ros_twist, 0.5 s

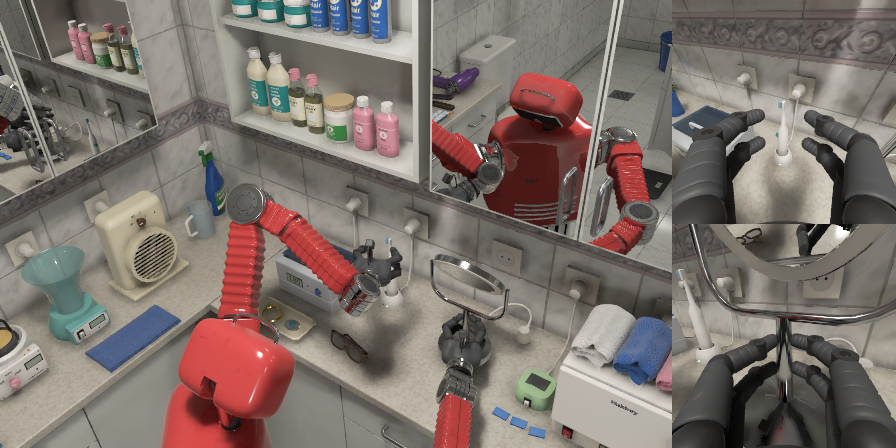R 615 369 112, 35 94 -3, 94 -35 0, 11, tips 18 -13 145, 18 14 146, -18 15 145, -18 -14 146. L 424 490 264, 34 90 -28, 94 -35 0, 44, tips 18 30 147, 18 -30 147, -18 -30 146, -18 30 146. Camera 252 -789 1281, 4 82 -58, 99 -11 -8

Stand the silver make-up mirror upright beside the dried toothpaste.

right_twist: {linear: {x: -0.095, y: -0.114, z: 0.001}, angular: {x: 0.00, y: 0.00, z: 0.00}}
right_gripper: {position: 0.000}
right_thumb: {thumb_x: 0.000, thumb_y: 0.000, thumb_z: 0.000}
right_index: {index_x: 0.000, index_y: 0.000, index_z: 0.000}
right_middle: {middle_x: 0.000, middle_y: 0.000, middle_z: 0.000}
right_ring: {ring_x: 0.000, ring_y: 0.000, ring_z: 0.000}
left_twist: {linear: {x: 0.000, y: 0.000, z: 0.000}, angular: {x: 0.00, y: 0.00, z: 0.00}}
left_gripper: {position: 0.044}
left_thumb: {thumb_x: 0.000, thumb_y: 0.000, thumb_z: 0.000}
left_index: {index_x: 0.000, index_y: 0.000, index_z: 0.000}
left_middle: {middle_x: 0.000, middle_y: 0.000, middle_z: 0.000}
left_ring: {ring_x: 0.000, ring_y: 0.000, ring_z: 0.000}
